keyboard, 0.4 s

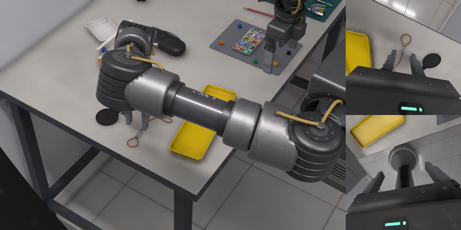R 267 931 1092, 0 100 0, 61 0 79, 110. L -96 1134 1054, 0 100 0, -91 1 42, 38. Camera 1187, 0 72 69, 100 0 0

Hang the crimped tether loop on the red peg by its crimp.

L> d1 f36 w2 i1 x8
